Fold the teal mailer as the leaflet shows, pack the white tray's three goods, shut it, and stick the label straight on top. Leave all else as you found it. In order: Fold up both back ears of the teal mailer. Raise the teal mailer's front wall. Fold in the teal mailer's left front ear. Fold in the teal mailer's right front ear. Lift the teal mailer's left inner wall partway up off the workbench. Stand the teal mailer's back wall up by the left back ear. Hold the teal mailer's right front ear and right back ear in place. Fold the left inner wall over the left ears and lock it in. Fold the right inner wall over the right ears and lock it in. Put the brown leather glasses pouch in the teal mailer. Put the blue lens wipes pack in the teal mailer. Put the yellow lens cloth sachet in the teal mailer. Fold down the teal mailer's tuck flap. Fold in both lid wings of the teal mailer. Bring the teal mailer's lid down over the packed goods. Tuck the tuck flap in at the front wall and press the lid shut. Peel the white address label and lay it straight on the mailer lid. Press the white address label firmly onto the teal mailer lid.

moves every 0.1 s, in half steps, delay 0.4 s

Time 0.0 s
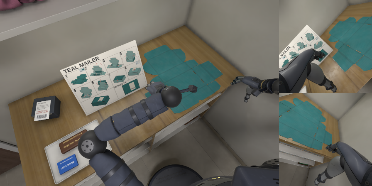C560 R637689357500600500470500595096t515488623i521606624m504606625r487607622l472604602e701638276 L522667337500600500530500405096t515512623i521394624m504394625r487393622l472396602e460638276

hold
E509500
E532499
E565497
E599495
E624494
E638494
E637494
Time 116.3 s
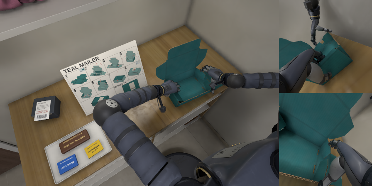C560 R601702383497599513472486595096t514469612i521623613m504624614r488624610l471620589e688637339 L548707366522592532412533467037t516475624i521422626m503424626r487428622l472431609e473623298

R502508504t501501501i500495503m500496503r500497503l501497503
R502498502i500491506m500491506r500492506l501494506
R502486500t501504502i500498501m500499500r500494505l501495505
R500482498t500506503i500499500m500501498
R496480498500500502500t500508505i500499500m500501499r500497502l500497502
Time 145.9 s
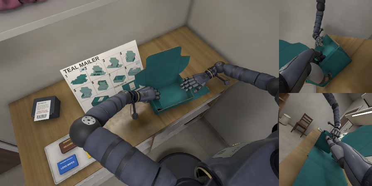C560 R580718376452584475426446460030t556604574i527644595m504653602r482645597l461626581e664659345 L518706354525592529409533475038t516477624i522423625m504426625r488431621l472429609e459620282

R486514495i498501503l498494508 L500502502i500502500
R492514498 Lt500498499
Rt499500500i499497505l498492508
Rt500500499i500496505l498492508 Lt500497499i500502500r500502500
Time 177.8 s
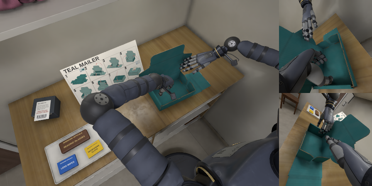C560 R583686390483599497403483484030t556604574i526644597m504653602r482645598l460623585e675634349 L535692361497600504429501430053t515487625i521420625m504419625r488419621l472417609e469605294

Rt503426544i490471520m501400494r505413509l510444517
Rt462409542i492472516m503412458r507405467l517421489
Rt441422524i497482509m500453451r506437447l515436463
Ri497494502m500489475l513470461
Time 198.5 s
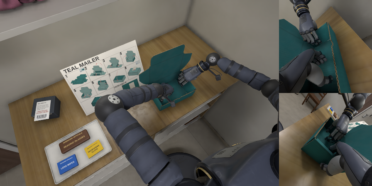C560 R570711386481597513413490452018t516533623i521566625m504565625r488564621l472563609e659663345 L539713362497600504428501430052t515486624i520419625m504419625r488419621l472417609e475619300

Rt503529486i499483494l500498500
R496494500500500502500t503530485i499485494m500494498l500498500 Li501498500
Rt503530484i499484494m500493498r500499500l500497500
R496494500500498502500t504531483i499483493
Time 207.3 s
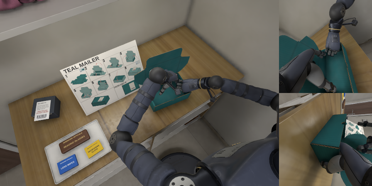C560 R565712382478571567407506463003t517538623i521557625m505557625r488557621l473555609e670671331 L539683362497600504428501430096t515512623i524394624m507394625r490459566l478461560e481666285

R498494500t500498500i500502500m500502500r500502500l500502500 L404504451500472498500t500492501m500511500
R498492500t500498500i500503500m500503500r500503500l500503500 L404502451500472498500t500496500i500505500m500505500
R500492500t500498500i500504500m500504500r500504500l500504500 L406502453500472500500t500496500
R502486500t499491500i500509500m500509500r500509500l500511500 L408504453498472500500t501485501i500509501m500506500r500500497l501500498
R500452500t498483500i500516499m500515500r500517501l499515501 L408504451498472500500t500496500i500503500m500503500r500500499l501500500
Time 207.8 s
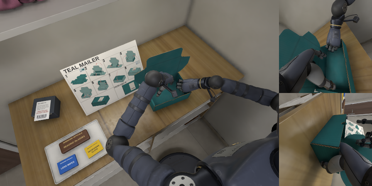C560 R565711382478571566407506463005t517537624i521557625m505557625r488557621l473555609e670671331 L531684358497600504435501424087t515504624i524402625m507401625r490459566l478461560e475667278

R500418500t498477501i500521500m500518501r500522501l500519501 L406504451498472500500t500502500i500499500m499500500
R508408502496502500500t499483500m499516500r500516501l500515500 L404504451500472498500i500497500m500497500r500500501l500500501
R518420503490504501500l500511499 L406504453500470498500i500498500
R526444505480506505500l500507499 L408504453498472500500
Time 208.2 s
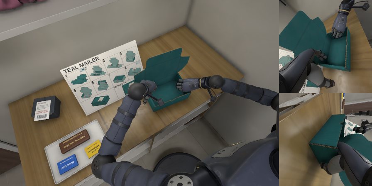C560 R565710382478571567407506463014t517533624i521562625m505562625r488562621l473561609e671671331 L510684347497600503452502412075t515497625i524408626m506407625r490459566l478461560e465666260

R534466510470510506500m500501500 L408504453498472500500e482466421
R537476514466512506500 L406504453500472500500e486462421
R541482512466512506500 L406504451500472500500
R543484512466512508500 L406504451498472500500
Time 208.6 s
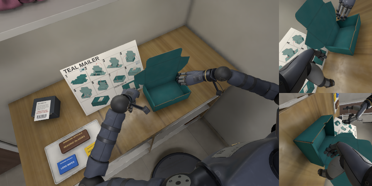C560 R567692382478573565407504464055t515512624i521583625m504582625r488583622l473581610e673664336 L489685337498600503473502404076t515498625i524407626m506407625r490460566l479461560e457661241

R544484510464512508500 L406502451498472500500
R543484512464512506500 L408502453500470498500
R543484514466512506500 L408504453500470500500
R543486512468512506500 L408506453498472500500
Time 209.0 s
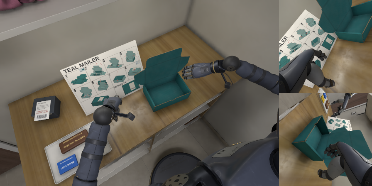C560 R575686384479585548404492472057t515511624i521583625m504583625r488583622l473585609e678658337 L469686326498600502493502400077t515499625i524407626m506407625r490460566l479461560e454652224

R542488510468512506500 L414504455498476500500e487362479
R541488512466512506500 L416504457500474500500e490340505
R543488512466512506500 L410504455500472500500e499378512
R530492510478508505500 L412514455500472500500
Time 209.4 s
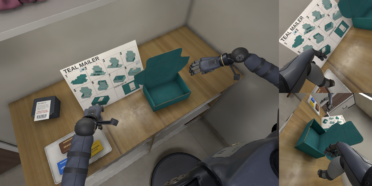C560 R584683386477594525403481484057t515511624i521583625m504583625r488583622l473585609e682654336 L449687316498600501516501401077t515499625i524407626m506407625r490460566l479461560e452637211

R510498503 L416524457500474500500
L426540460500474498500
R498498498500500500500 L436554465500476498500
R500500500 L459542478500484500500
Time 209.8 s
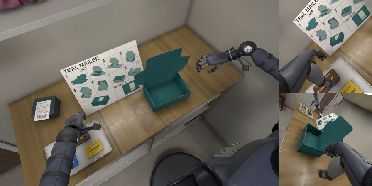C560 R593680387473596503404474499057t515511624i521583625m504583625r488583622l473585609e685651334 L430688306499600500535501406077t515499625i524407626m506407625r490460566l479461560e450609210

hold
L500500500
hold
hold
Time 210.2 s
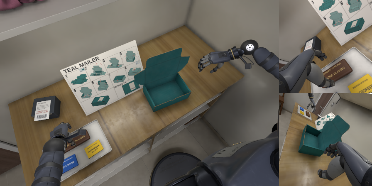C560 R594680387473596500404473501057t515511624i521583625m504583625r488583622l473585609e685651334 L413696297501600501552500415077t515499625i524407626m506407625r490460566l479461560e450611210

L498500500
R500498498
R500498496
hold
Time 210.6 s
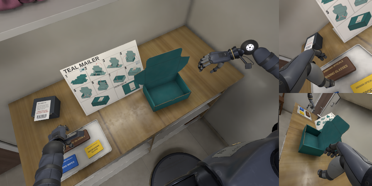C560 R595680388472596500404472501057t515511624i521583625m504583625r488583622l473585609e685651334 L412698296500600500555500416077t515499625i524407626m506407625r490460566l479461560e450614209

hold
hold
Rt500499500
Rt500496501i500505501m500503501r500497499
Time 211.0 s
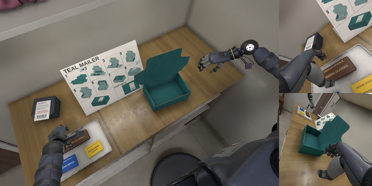C560 R594680387472596500404472501057t515511624i521583625m504583625r488583622l473585609e686651334 L411698296500600500555500416077t515499625i524407626m506407625r490460566l479461560e450614209

Rt500488501i501511501m501510501r500478491l501487500
Rt500481500i502518500m501517501r501462473l505465490
Rt500482498i502517498m502519499r502463455l507454465
Rt500488498m502514499r502479455l504468454
Rm501508499r501494471l502488464
Ri501503499l500501482
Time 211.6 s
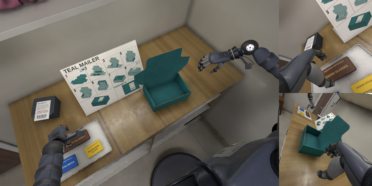C560 R594680387472596500404472501066t515506625i521588626m504586626r488577620l473583609e686651334 L411698296500600500555500416077t515499625i524407626m506407625r490460566l479461560e450614209

Rm500501500r500500496l501500496
Rt500504501i500496500m500495500l500501497 L502508500
Ri500495501 L508530498500502500500t500493500i500504500m500505500l500500499
Rt500505501i500495501 L510548497t500501500i500501500m500502500l500501500
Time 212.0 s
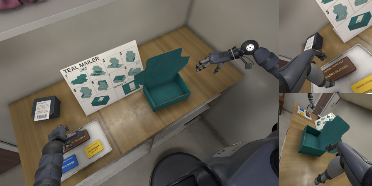C560 R594680387472596500404472501096t515488623i523603625m506605625r490540570l479538566e686651334 L411698296500600500555500416077t515499625i524407626m506407625r490460566l479461560e450614209

Rt500507501i500500499m500495500 L506548496500502500500t500494500i500503500m500504500l500500499
Ri500503498m500495500 L504542498t501479499i499511500m500511499r500500498l500500498
Rt500505500i500504498m500495500 L502536500t500501500i500501500m500501500r500500501l500499500
Rt500504500m500495500 L500528500t500505499m500497500l500500501
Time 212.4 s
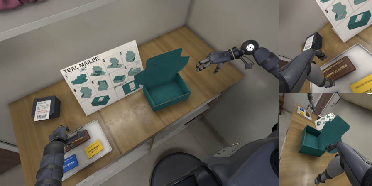C560 R595680387472596500404472501095t515491624i523599626m506603625r490540566l479539561e686651334 L412701296500600500554500416075t515498625i524408626m506408625r490460566l479461560e450616209

Rt500503500i501504498m500495500 L500516500t500510499
Rt500504500i501509498m500495500 Lt500504499
Rt500504500m500495500 L500500500
Rm500495500
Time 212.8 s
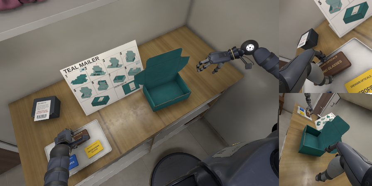C560 R594680387472596500404472501083t515498625i523595627m506597625r490540566l479539560e686651334 L413710296500600501553501415057t515487625i523415626m506415625r490460565l478461558e451626208

Rt500503500m500495500
Rt500503500m500495500
R502500500t500503500m500495500 L500498500
Rt499503500m500495500
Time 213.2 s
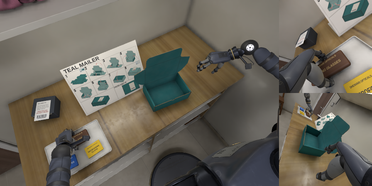C560 R594680387472596500404472501078t515502625i524600626m506591625r490540566l479539560e686651334 L413712296500600500553500415071t515496624i524411626m506410625r490460566l478461560e451629208

Rt499503500m500495500
Rt500503500m500495500
Rt500503500m500495500
Rt500503500m500495500
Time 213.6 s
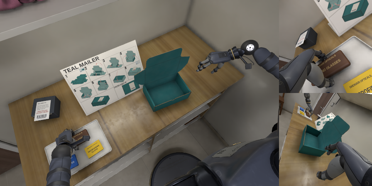C560 R595680387472596500404472501073t516506625i524602626m506585625r490540566l479539560e686651334 L413712296500600500553500415071t515496624i524411626m506410625r490460566l478461560e451629208

Rt500503500m500495500
Rt500503500m500495500
Rt500503500m500495500 Lt500497500i500501500m500502500
Rt500503500m500495500 Lt500493500i500504500m500505500
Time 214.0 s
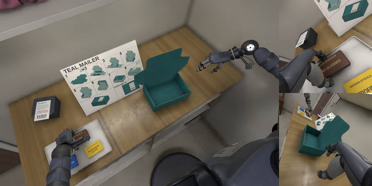C560 R595680387472596500404472501067t515509625i524602626m506579625r490540566l479539560e686651334 L413712296500600500553500415071t515496624i524411626m506410625r490460566l478461560e451629208

Rt500503500m500495500
Rt500503500m500495500 Lt500494500i500504500m500505500
Rt500503500m500495500 Lt500495500i500504500m500505500
Rt500503500m500495500 Lt500496500i500504500m500505500
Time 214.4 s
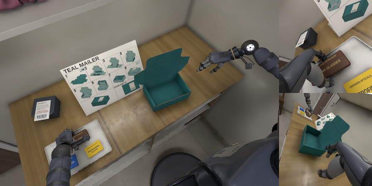C560 R595680387472596500404472501060t515512625i524602626m506573625r490540566l479539560e686651334 L413712296500600500553500415071t515496624i524411626m506410625r490460566l478461560e451629208

Rt500503500m500495500 Lt500501500i500504500m499500500
Rt500503500m500495500 Lt500498500i500500499m500501500
Rt500504500m500495500 Lt500492500i500501500m500503500r500500498l501500499
Rm500495500 Lt501486499i500503500m500506499r500500497l501500497
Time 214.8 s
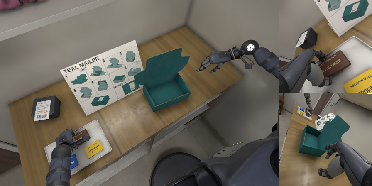C560 R595680387472596500404472501054t515515625i524602626m506567625r490540566l479539560e686651334 L413712296500600500553500415059t515489624i524415626m506416625r490460566l478461560e451629208

Rt500504500m500495500 Lt501486499i499505500m500506499
Rt500504500m500495500 Li499507500m500508499r500500497
Rt500504500m500495500 Lt500488499i499508500m500509499r500500497l501500497
Rt500504500m500495500
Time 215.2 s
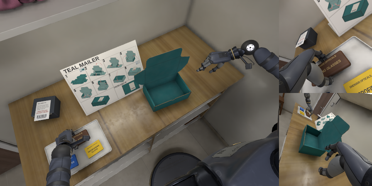C560 R595680387472596500404472501048t515519625i524602626m506561625r490540566l479539560e686651334 L413712296500600500553500415057t515489624i524417625m506417625r490460566l479461560e451629208

Rt500504500m500496500 Lt500487499r500500497
Rt500504500 Li500506499r499500497l500500498
Rt500504500
Rt500505500 Lr500499497l500499498
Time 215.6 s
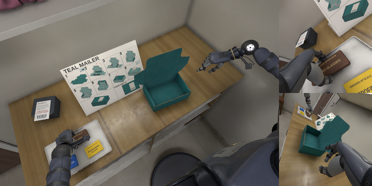C560 R595680387472596500404472501040t515523625i524602626m506555626r490540566l479539560e686651334 L413712296500600500553500415053t515486624i523418626m506418625r491460562l479461556e451629208

Rt500504500
Rt500504500 L500488500
Rt500505500 L500452500i500505500r499499499l500499499
L502418500
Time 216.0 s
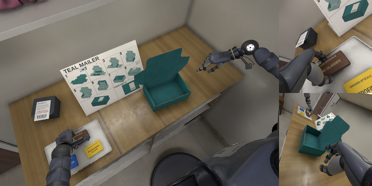C560 R595680387472596500404472501034t515528625i524602626m506551626r490540566l479539560e686651334 L413712296500600500553500415053t515486625i523419625m506419626r490460559l479461553e451629208

Rt500505500 L506406502
Rt500505500 L516416507r500499499l500499499
L533436518500502500500
Rt499505500 L552460531
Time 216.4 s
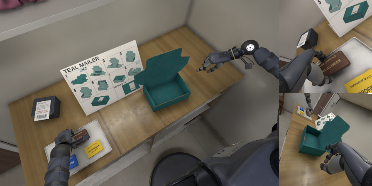C560 R595680387473596500404473501029t515533625i524602626m506551626r490540566l479539560e686651334 L413708296500600500553500415053t515486625i524419625m506419626r490459557l479460552e451623208

Rt499504499m500499499 L572484542498504500500
Rt501512495i499494501m500494496r500500499l500500498 L584498549e492570496
Rt500503500i500497500m500499500r501500500l500500499 L578502546500502500500
Rt500501500i500499499r500500501 L568500540e504650494
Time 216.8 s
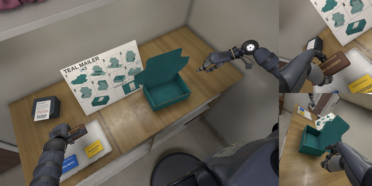C560 R595680387472596500404472501023t516538625i524602626m506551626r490540566l479539560e686651334 L417690298500600501553501415053t515486625i524419625m506419626r490458556l478458551e451603211

Rr500500501 L570500540500502498500e511644513
L583502551500504498500
Ri500504498 L591504555500504500500
Ri500504498 L593502557500504500500
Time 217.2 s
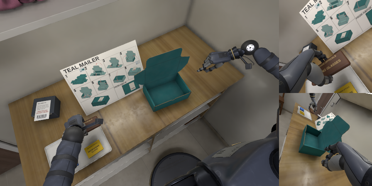C560 R595680387472596500404472501014t516544624i523595627m506550625r490540565l478539559e686651334 L433688308499600500551500414053t515486625i524419625m506419626r490458556l478458551e450618209

Rt500510496i500503499m500494497r500500499 L591500555500504500500
Rt502525488i500495501m499488492r500500497l501500498 L591502553500504500500
Rt503529485i500492501m498485491 L591502551500504500500
Rt501517492i500498500m499490494r500500497l501501497 L591502553500504500500
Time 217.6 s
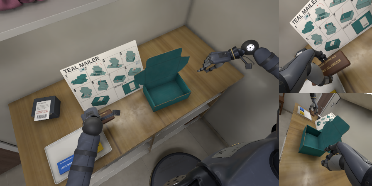C560 R595680387473596500404473501016t516542624i523595627m506551626r490540566l478539559e686651334 L450689318500600500550500413053t515486625i524419625m506419626r490458556l478458551e453646216

Rt498496502i500507499m500501501r500500497l501501497 L591502555500504500500
Rt496482508i501516497m501508504r500500497 L591504553500504500500
Rt495483508m501508504r500500497l500500498 L589502553
Rt497486506m500507504r500500497l500500498 L589502553500502500500
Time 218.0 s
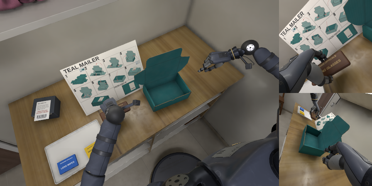C560 R595680387473596500404473501000t518559618i523589629m505544621r490540564l479539558e686651334 L470689330500600500547500412053t515486625i524419625m506419626r490458556l478458551e458661233

Ri500503499m500504502r500501498 L591502553500504500500
Rl500501500 L591502553502504500500
Rr499501501l500500501 L591502553502504500500e554510577
Rt497497501 L591502553e556504575
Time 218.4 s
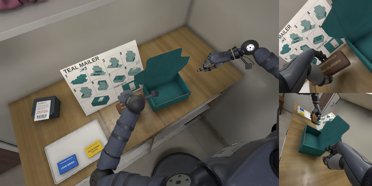C560 R595680387473596500404473501004t518553620i523598627m506545622r490540561l479540555e686651334 L490690341500600500545500411053t515486625i524419625m506419626r490458556l478458551e466671252

L591502553500504498500e560502571
L589502553t502487498r500499500e564498568
L589502553500504500500
L591500553
